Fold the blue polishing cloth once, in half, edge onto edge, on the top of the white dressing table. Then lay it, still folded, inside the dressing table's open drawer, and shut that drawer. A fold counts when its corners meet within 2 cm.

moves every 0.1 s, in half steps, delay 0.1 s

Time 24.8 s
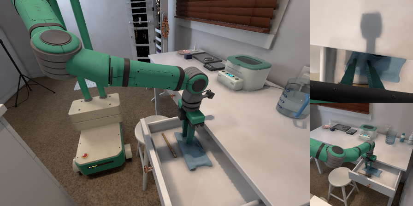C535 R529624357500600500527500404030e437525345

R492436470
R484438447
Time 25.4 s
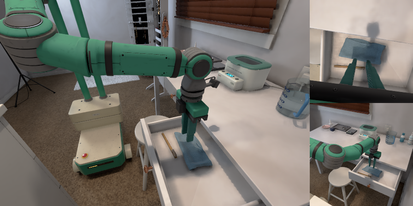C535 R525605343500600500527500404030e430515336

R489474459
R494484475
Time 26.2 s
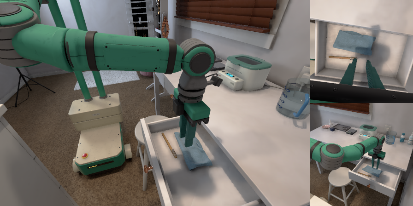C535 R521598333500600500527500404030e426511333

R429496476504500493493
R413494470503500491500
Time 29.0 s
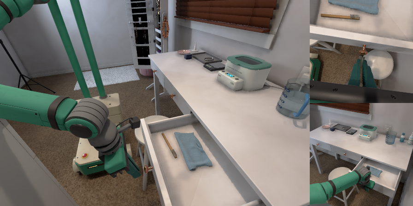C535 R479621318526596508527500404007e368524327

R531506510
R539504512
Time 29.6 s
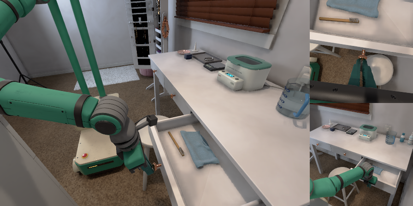C535 R492622321526596508527500404008e381525327

R586500526500500497500
R586498526
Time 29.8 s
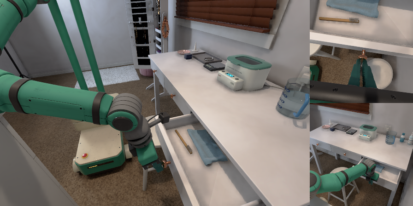C535 R500622324526596508527500404008e390525327

R584498528
R586498526
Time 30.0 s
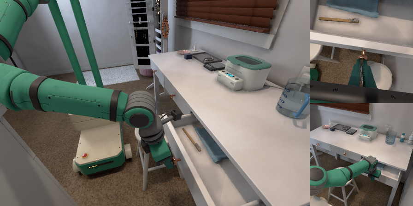C535 R509622326526596508527500404008e399525329

R586498526
R584498528
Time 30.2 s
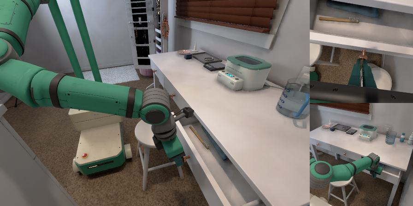C535 R518622329526596508527500404007e408525331

R583498526
R576496525
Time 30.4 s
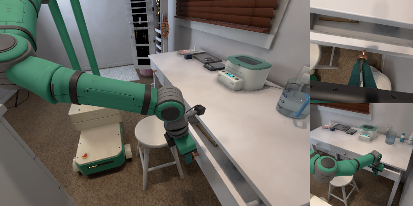C535 R527622331526596508527500404008e417524334

R557496518
R536498512
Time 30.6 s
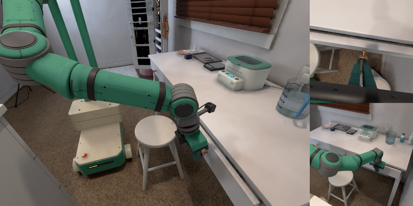C535 R535622334526596508527501404008e425524338

R519498507
hold
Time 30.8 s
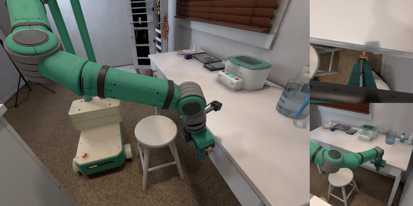C535 R539622335526596508527500404007e429524340

hold
hold
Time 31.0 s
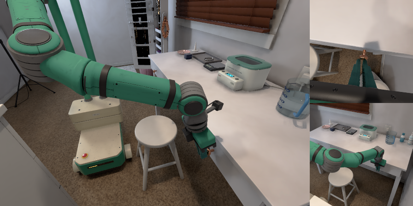C535 R540622335526596507527500404007e429524340

R503498503
R506498503
R507498504
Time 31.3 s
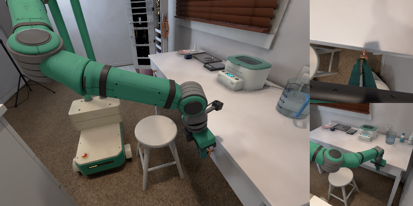C535 R540622335526596507527500404007e429524340

R507498504
R506498503
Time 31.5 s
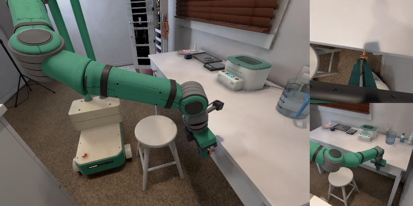C535 R540622335526596507527500404008e430524340

R506498503
R507498504
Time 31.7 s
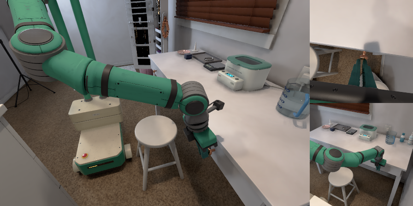C535 R541622335526596507527500404007e430524340

R509498503
hold
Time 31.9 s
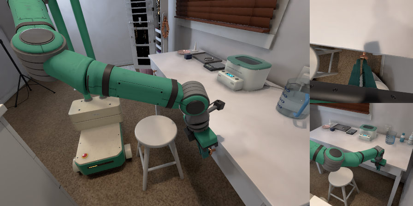C535 R541622336526596507527500404007e431524341

R506498503
R507498504
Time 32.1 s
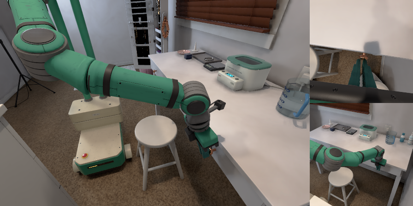C535 R542622336526596507527500404007e431524341

R509498503
R507498504
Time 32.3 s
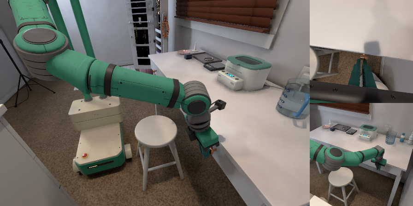C535 R542622336526596507527500404007e432524341

R500500500500500500500
R500498500
hold
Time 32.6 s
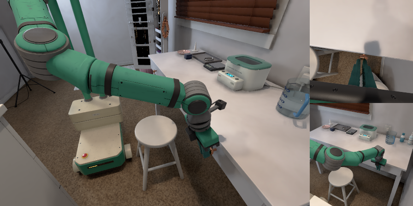C535 R542622336526596507527500404007e432523341

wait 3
R489498497501500499500
R473496494501500499514
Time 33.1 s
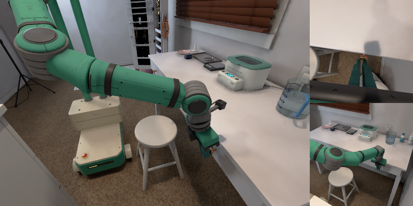C535 R542622336526596507527500404007e432523341

R452486487
R439468483500500500540
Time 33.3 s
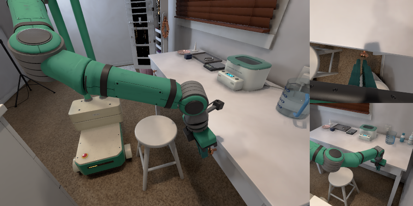C535 R540621335527596508527500404007e429524339

R439442480500500500528
R447422486500500500525
